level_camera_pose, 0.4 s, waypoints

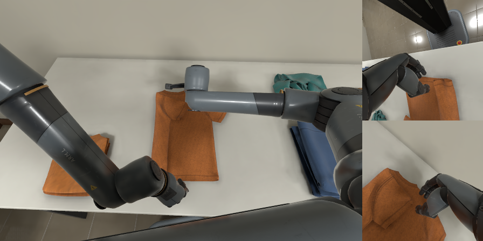R 35 564 506, 0 100 0, 5 0 100, 30, tips 17 24 123, 26 70 124, 6 70 125, -15 70 121. L -43 570 151, -5 78 63, -58 -53 61, 28, tips 17 -25 123, 26 -69 125, 6 -70 125, -15 -69 121. Base. Head -9 56. Camera 1441, 0 83 56, 100 0 0
R509641377500600500505500600030t500500500i500500500m500500500r500500500 L489642288495578563442447561028t500500500i500500500m500500500r500500500 B500500500 E500500

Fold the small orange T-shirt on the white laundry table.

R521638375500600500459500591030i500499500m500499500 L499640290486589544425462554028i500501500 E500499
